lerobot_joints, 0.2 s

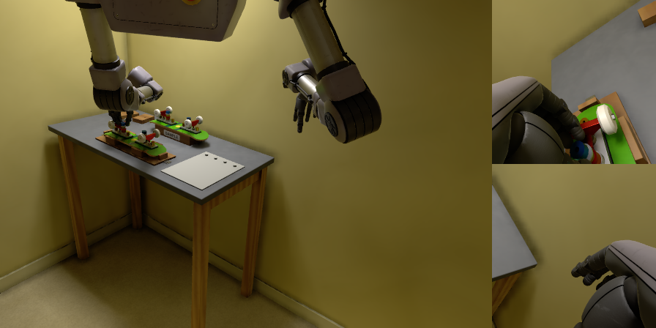R joints -36 30 139 9 -65 24, 306 -329 1006, 0 0 -100, 100 0 0, 96, tips 15 -12 123, 26 105 124, 5 106 125, -16 106 122, -40 102 103. L joints 9 -1 76 -37 -76 79, 477 365 877, 0 1 -100, -31 -95 0, 20, tips 15 -29 124, 22 -64 125, 5 -64 125, -11 -40 66, -27 -37 59. Torso joints 764. Base. Camera -785 -226 1348, 90 5 -43, 10 -99 8
{"right_j1.pos": -35.7, "right_j2.pos": 29.6, "right_j3.pos": 139.2, "right_j4.pos": 9.4, "right_j5.pos": -64.6, "right_j6.pos": 24.4, "right_grip.pos": 100, "right_thumb_x.pos": 15.0, "right_thumb_y.pos": -12.1, "right_thumb_z.pos": 123.1, "right_index_x.pos": 25.9, "right_index_y.pos": 105.4, "right_index_z.pos": 124.4, "right_middle_x.pos": 5.0, "right_middle_y.pos": 106.3, "right_middle_z.pos": 125.3, "right_ring_x.pos": -16.1, "right_ring_y.pos": 106.2, "right_ring_z.pos": 121.7, "right_little_x.pos": -39.7, "right_little_y.pos": 102.0, "right_little_z.pos": 103.2, "left_j1.pos": 8.8, "left_j2.pos": -0.6, "left_j3.pos": 76.3, "left_j4.pos": -37.1, "left_j5.pos": -75.6, "left_j6.pos": 78.5, "left_grip.pos": 21, "left_thumb_x.pos": 15.2, "left_thumb_y.pos": -29.2, "left_thumb_z.pos": 124.2, "left_index_x.pos": 22.0, "left_index_y.pos": -64.4, "left_index_z.pos": 125.3, "left_middle_x.pos": 5.0, "left_middle_y.pos": -64.3, "left_middle_z.pos": 124.8, "left_ring_x.pos": -11.3, "left_ring_y.pos": -40.2, "left_ring_z.pos": 65.6, "left_little_x.pos": -27.0, "left_little_y.pos": -37.5, "left_little_z.pos": 59.4, "t1.pos": 763.8, "forward.pos": 0.0, "left.pos": 0.0, "turn_left.pos": 0.0}

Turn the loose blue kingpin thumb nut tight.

{"right_j1.pos": -35.7, "right_j2.pos": 29.6, "right_j3.pos": 139.2, "right_j4.pos": 9.4, "right_j5.pos": -64.7, "right_j6.pos": 24.4, "right_grip.pos": 100, "right_thumb_x.pos": 15.0, "right_thumb_y.pos": -12.0, "right_thumb_z.pos": 123.1, "right_index_x.pos": 25.9, "right_index_y.pos": 105.4, "right_index_z.pos": 124.4, "right_middle_x.pos": 5.0, "right_middle_y.pos": 106.3, "right_middle_z.pos": 125.3, "right_ring_x.pos": -16.1, "right_ring_y.pos": 106.2, "right_ring_z.pos": 121.8, "right_little_x.pos": -39.7, "right_little_y.pos": 102.0, "right_little_z.pos": 103.2, "left_j1.pos": 8.9, "left_j2.pos": -0.5, "left_j3.pos": 76.5, "left_j4.pos": -37.0, "left_j5.pos": -75.5, "left_j6.pos": 78.0, "left_grip.pos": 12, "left_thumb_x.pos": 15.2, "left_thumb_y.pos": -34.1, "left_thumb_z.pos": 124.2, "left_index_x.pos": 22.1, "left_index_y.pos": -59.8, "left_index_z.pos": 125.3, "left_middle_x.pos": 5.0, "left_middle_y.pos": -60.5, "left_middle_z.pos": 124.8, "left_ring_x.pos": -11.4, "left_ring_y.pos": -40.2, "left_ring_z.pos": 65.5, "left_little_x.pos": -27.0, "left_little_y.pos": -37.5, "left_little_z.pos": 59.5, "t1.pos": 763.8, "forward.pos": 0.0, "left.pos": 0.0, "turn_left.pos": 0.0}
